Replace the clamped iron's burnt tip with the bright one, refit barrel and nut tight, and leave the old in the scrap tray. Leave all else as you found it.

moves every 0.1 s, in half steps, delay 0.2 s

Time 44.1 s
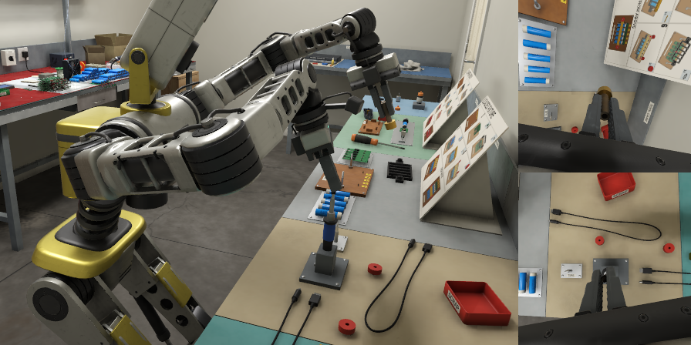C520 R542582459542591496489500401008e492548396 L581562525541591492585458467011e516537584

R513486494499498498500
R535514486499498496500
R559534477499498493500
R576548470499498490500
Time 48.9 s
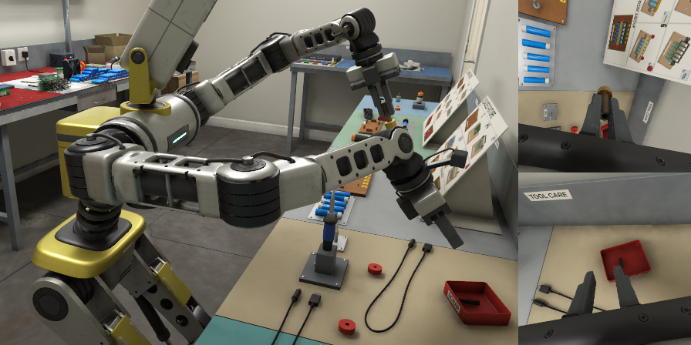C520 R594599445563577497494500400028e502564404 L581562526542591492585458467011e516537584

R441496563501502510500
R441502563501502510500e507482520
R442502562501502510500
R442502562500502513500
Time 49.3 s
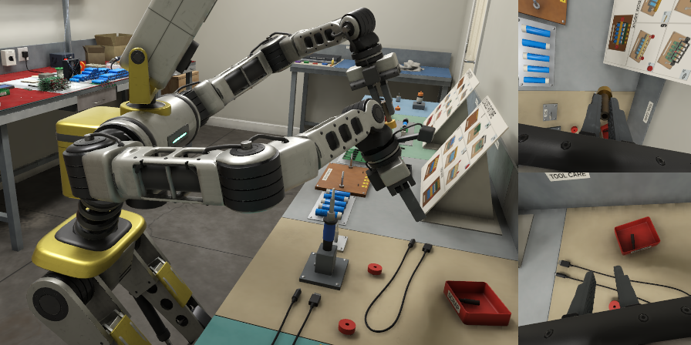C520 R581594459557582496493501400028e502559407 L581562526542591492585458467011e516537584

R442502562502500512500
R441504563501500510500
R442508562501502510500
R444522560501502510500
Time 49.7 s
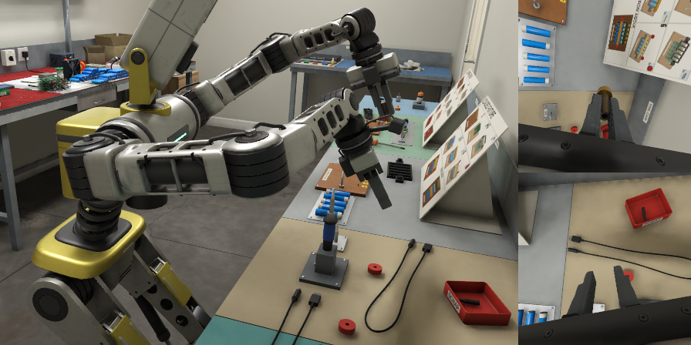C520 R568595472551586496492500400028e504556412 L581562526542591492585458467011e516537584

R447536555501502510500
R458552543502502509500
R472560532
R483560517500500503500
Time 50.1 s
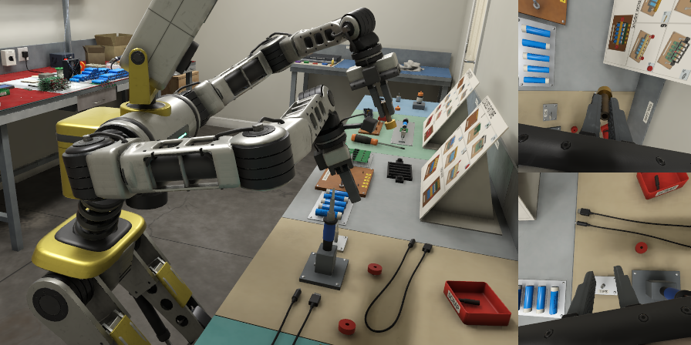C520 R556599484545589496490500400028e507557419 L581562526542591492585458467011e516537584

R494548508
R498530501
R500516500
hold
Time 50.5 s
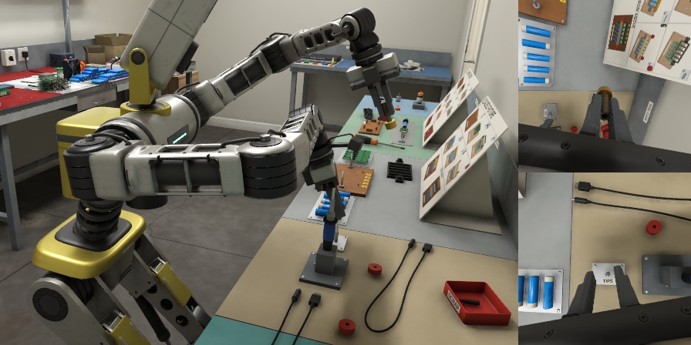C520 R552611489542590495490500401028e508562422 L581562526542591492585458467011e516537584

hold
hold
R500502500
R500506500
R500516500
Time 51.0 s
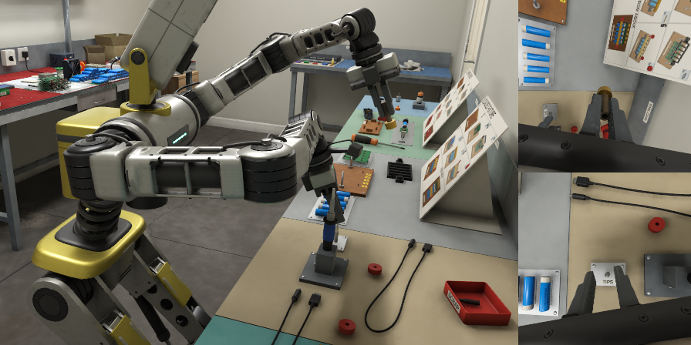C520 R552613489542590496490500401028e508563422 L581562526542591492585458467011e516537584

R500524500
R500534500
R500540500
R500538500
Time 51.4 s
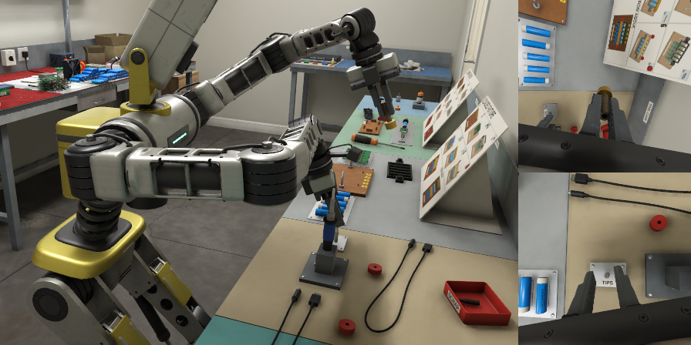C520 R552616489542590496490500401028e509565422 L581562526542591492585458467011e516537584

R500530500
R500518500
R500510500
hold
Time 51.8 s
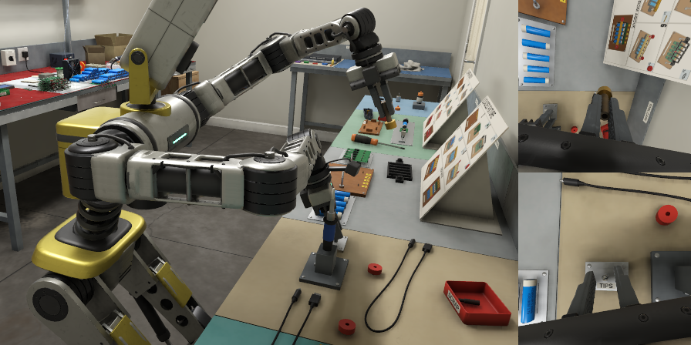C520 R552623489542590496490500401028e509569422 L581562526542591492585458467011e516537584

hold
R500500500500500500472
hold
hold
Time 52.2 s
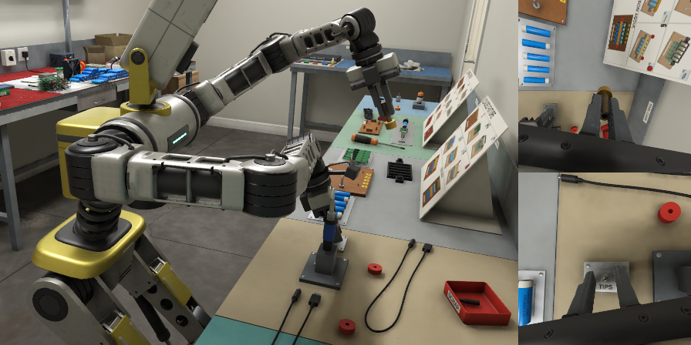C520 R552625489542590496490500401028e509569422 L581562526542591492585458467011e516537584

hold
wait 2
R500494500
R500488500
R500468500
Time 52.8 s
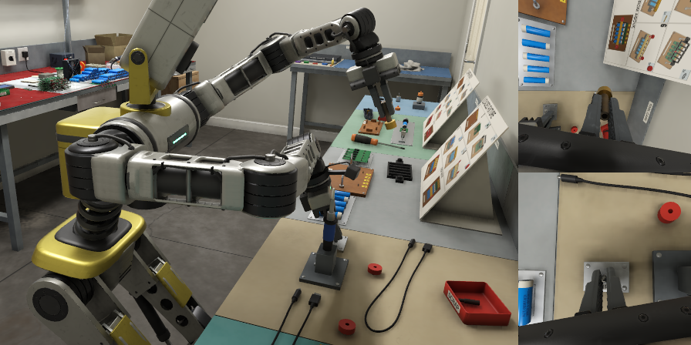C520 R552625489542590496490500401008e509569422 L581562526542591492585458467011e516537584

R500448500
R500424500
R500410500
R500400500
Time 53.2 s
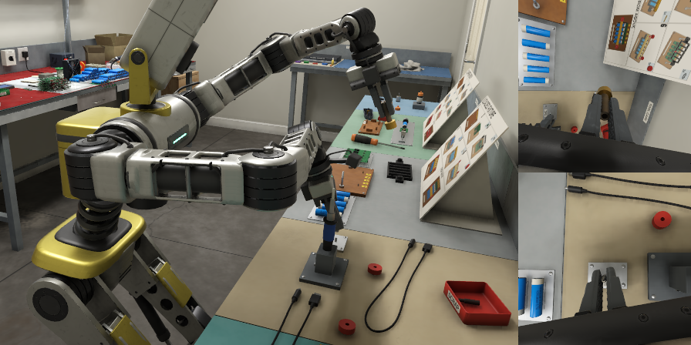C520 R552616489542590496490500401008e509566422 L581562526542591492585458467011e516537584

R500398500
R500396500
R499400498
R497410490
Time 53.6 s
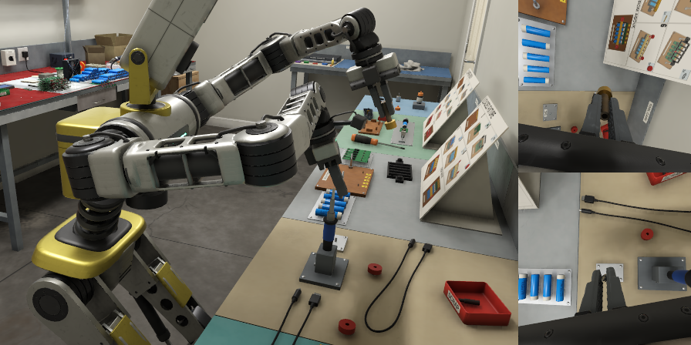C520 R552595489542590496490500401008e507556422 L581562526542591492585458467011e516537584

R492424475
R485448450
R477470428
R472488414
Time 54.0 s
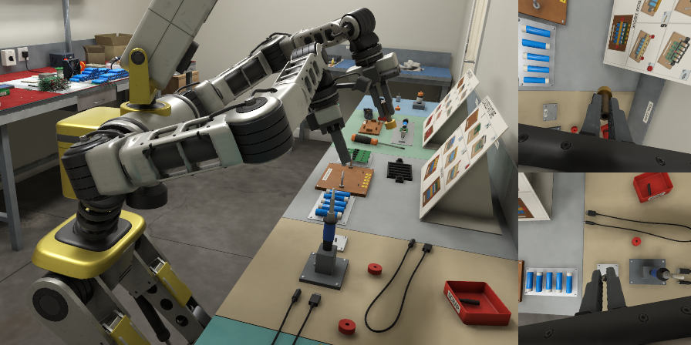C520 R551577485542590496490500401008e505547423 L581562526542591492585458467011e516537584

R471496412
R473500421e462504427
R476502431
R484504453
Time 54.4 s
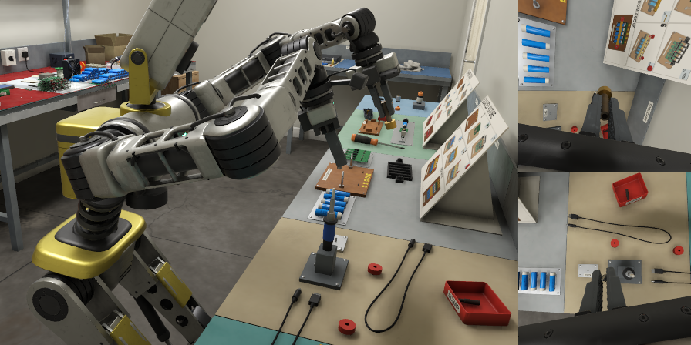C520 R545575467543590496490500401008e499547407 L581562526542591492585458467011e516537584

R491510476
R496518493
R499524498
R500528500
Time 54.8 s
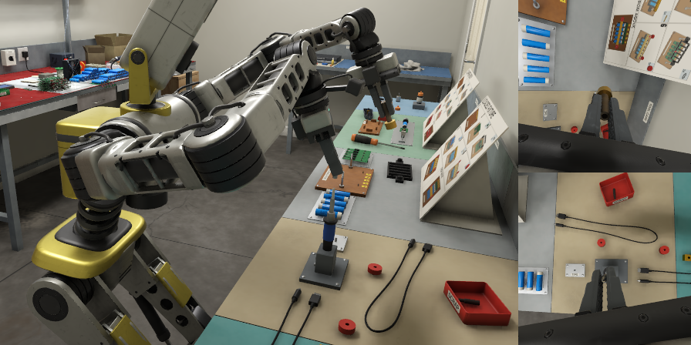C520 R542576459543590496490500401008e493548398 L581562526542591492585458467011e516537584

R501526502
R503518500
R500510500
R500506500
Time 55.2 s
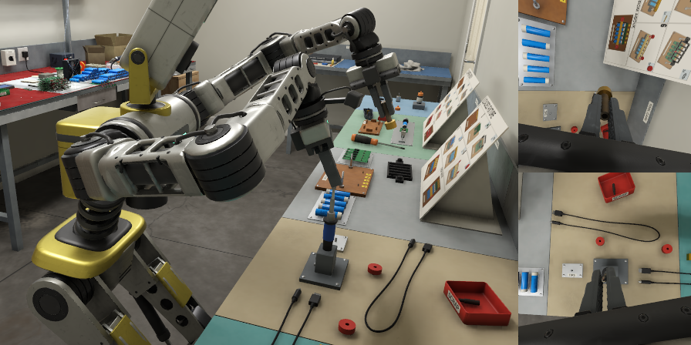C520 R542581459542590495490500401008e494551397 L581562526542591492585458467011e516537584

hold
hold
hold
R500502500
R500508500
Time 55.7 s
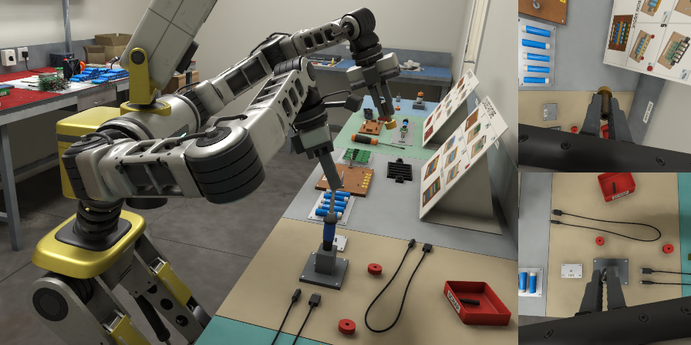C520 R542582459542590496490500401008e494552396 L581562526542591492585458467011e516537584

R500516500
R499520498
R499518498
R500512500
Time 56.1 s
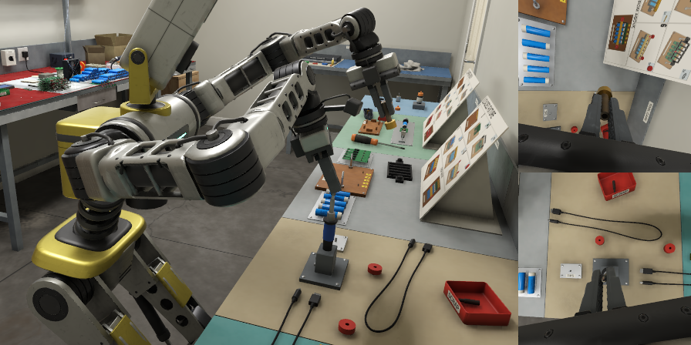C520 R542585459542590496490500401008e494553396 L581562526542591492585458467011e516537584

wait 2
R500504500
R500502500501500502520
R500500500
hold
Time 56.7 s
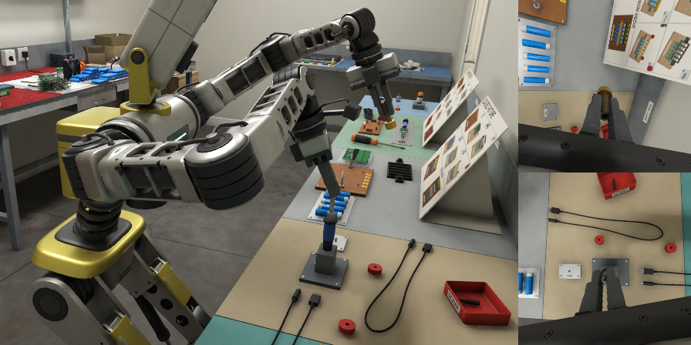C520 R542586459543590496490500401008e494554396 L581562526542590492585458467011e516537584

hold
hold
hold
hold
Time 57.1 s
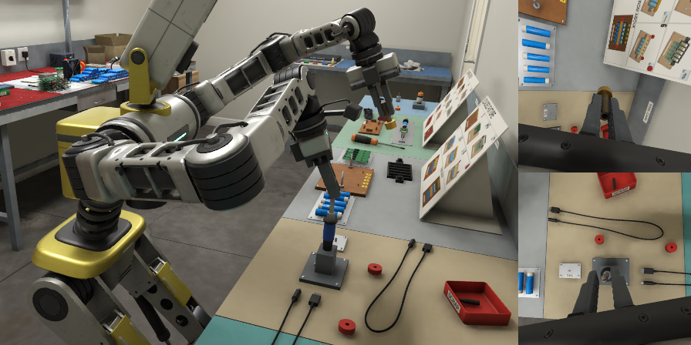C520 R542586459542591496490501401028e494554396 L581562526542591492585458467011e516537584

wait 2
R497496500
R493486501
R486468502
R478452502
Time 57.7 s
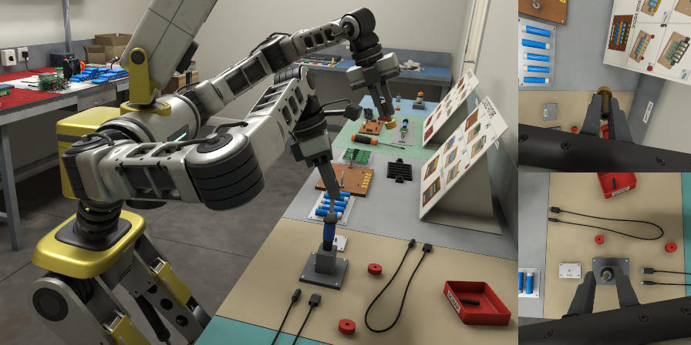C520 R542586459542591496490501401028e494554396 L581562526542591492585458467011e516537584

R475444498 L499500498
R476446486498502501500e479460494 L495500494501500502500
R485460460498506501500e464462478 L485500476501500504500
R494472434500510500500 L473500455502500509500
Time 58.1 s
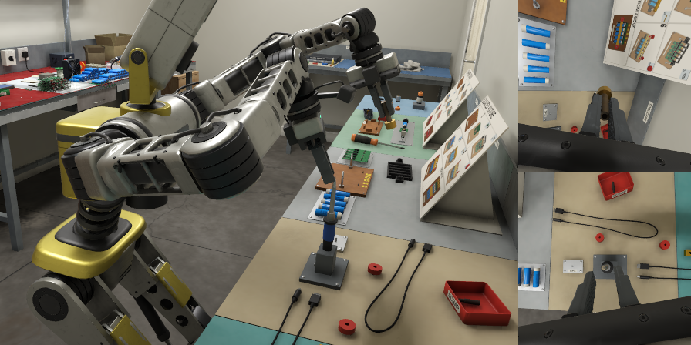C520 R538577459542591496490500401028e492549396 L581562526542591492585458467011e516537584

R499482412500514500500 L461500431503500513500e508478454
R503484401500514500500 L452500418503500516500e511474441
R502484397500514500500 L447502412503500516500e513476434
R504486395500516500500 L448502410503500516500
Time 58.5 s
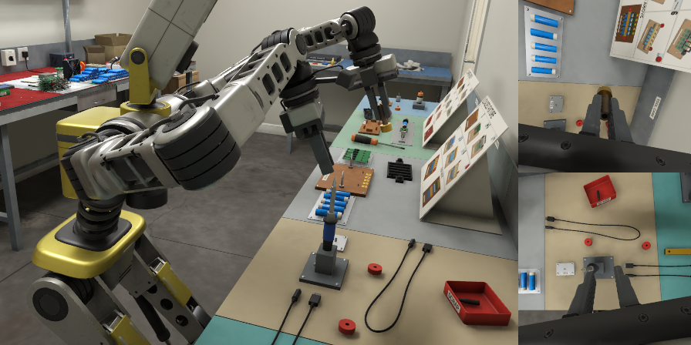C520 R536570447542591493483500401028e484545389 L575562517536593493587464466011e518534578

R504486395500516500500 L447502412503500516500
R502486397500516500500 L445500410501500517500
R502484397500516500500 L445500410501500517500
R502484397499514498500 L447502412504500517500
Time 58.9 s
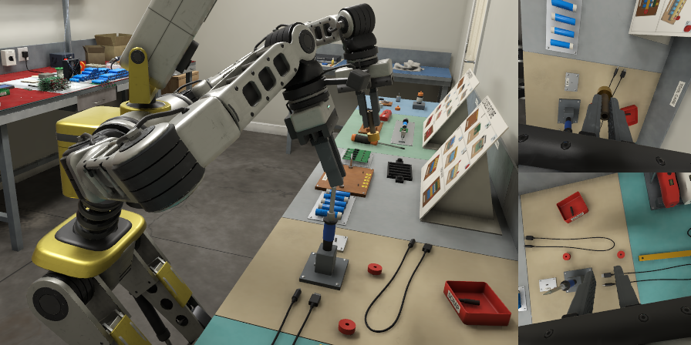C520 R537567424541591489473500404028e474548380 L564563498525597496591475466011e521530563

R503486401497514500500 L448502410504500517500
R502488409498514501500 L445500410503500516500
R502490433500510500500 L448500413503500516500
R501492460500506500500 L452500418502500514500
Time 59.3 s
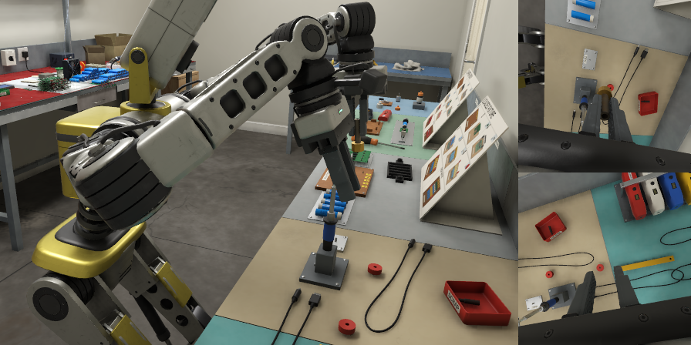C520 R537564403539591484462500407028e466551375 L553563479512599498593488465011e521528544

R501496483 L462500436502500512500
L474502457501500507500
R500500500 L488510479500498506500
L495520494500494503500
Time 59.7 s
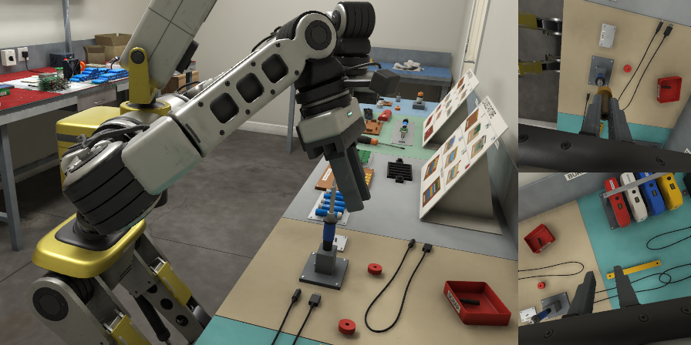C520 R538562393538591482458500409028e464552374 L543563462502600500594498465011e518529526

L500530500500492500500
L501536502499490498500
L500540500500488500500
L501540502500488500500
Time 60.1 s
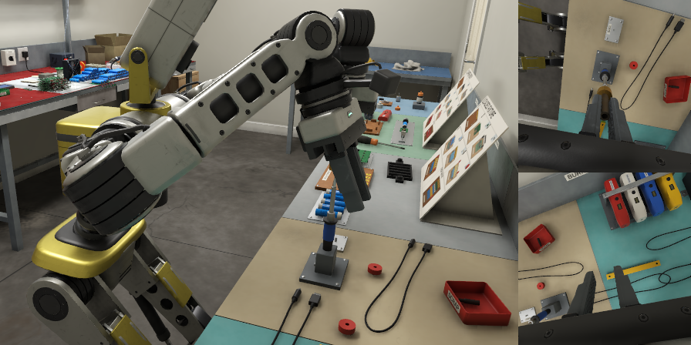C520 R538562393538591482458500409028e464552373 L541567459500600500595500469011e518531524

L500536500500490500500
L500530500500492500500
L500520500500494500500
L500512500
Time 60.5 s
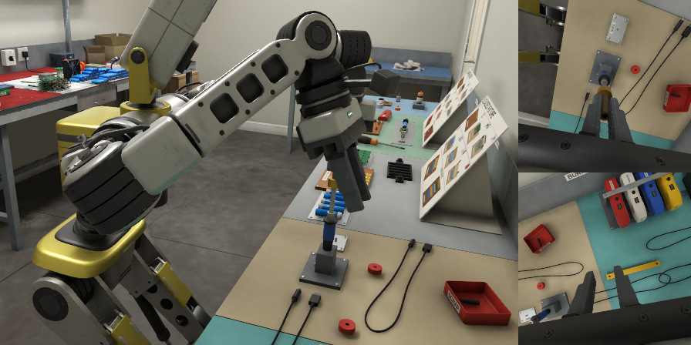C520 R538562393538591482458500409028e464552373 L541575459500600500597500476011e521534527

hold
hold
hold
hold
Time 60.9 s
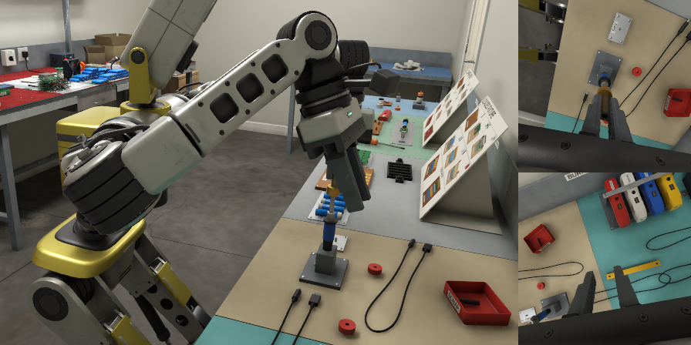C520 R538562393538591482458500409028e464552373 L541578459500600500598500479011e522535528

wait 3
L499502498500498500500
L499508498
L498518501500496500500
L501528502500494500500
L500532500500492500500
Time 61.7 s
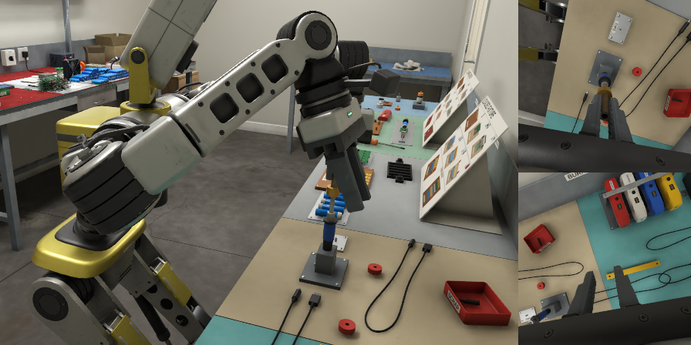C520 R538562393538591482458500409028e464552373 L541579459500600500598500480011e522535528

L500536500500492500500
L500534500500492500500
L500530500500492500500
L500522500500494500500
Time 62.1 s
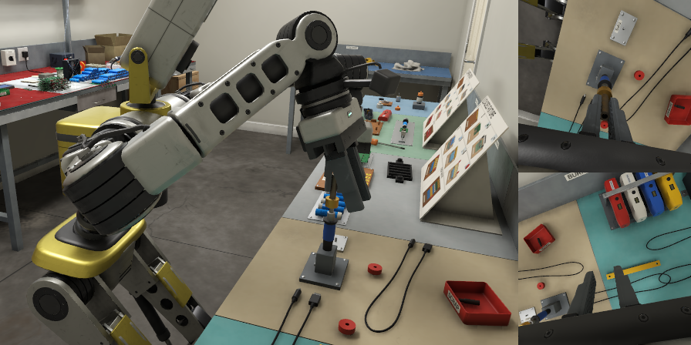C520 R538562393538591482458500409028e464552373 L541586459500600500599500485011e523537529

L500512500
L500504500
L500504500
hold
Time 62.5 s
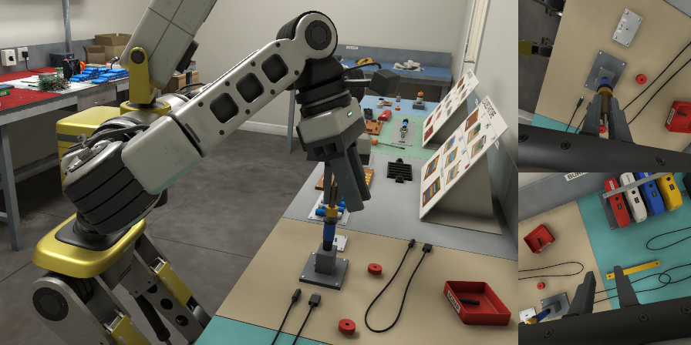C520 R538562393538591482458500409028e464552373 L541590459500600500599500489011e524538529

hold
L500504500500500500525
L500502500
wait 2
L500508500
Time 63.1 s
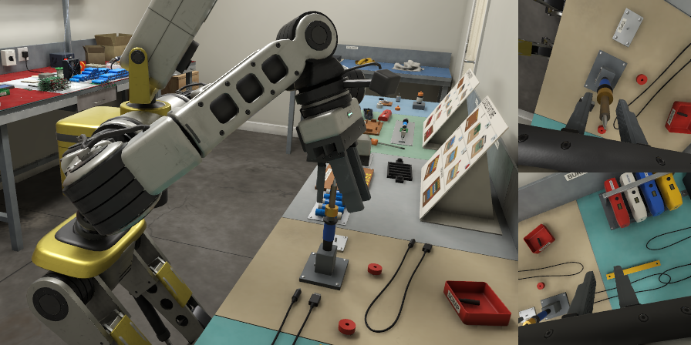C520 R538562393538591482458500409028e464552373 L541590459500600500599500489036e524539529

L500520500
L500528500
L500526500
L500518500
hold
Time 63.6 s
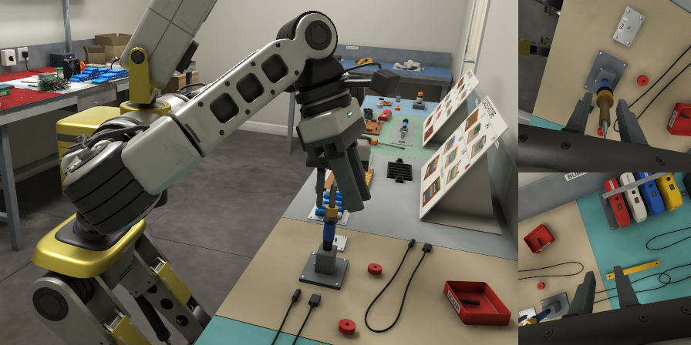C520 R538562393538591482458500409028e464552373 L541594459500600500599500489036e525540529

hold
L500500500500500500464
hold
hold
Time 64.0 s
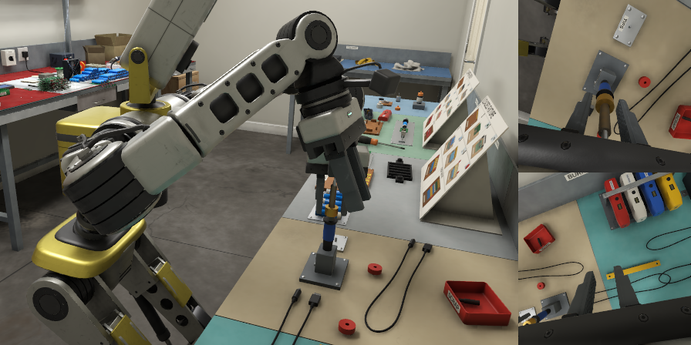C520 R538562393538591482458500409028e464552373 L541596459500600500599500489036e526541530

hold
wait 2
L497502500500508500500
L500502500500518500500
L500504500501538502500
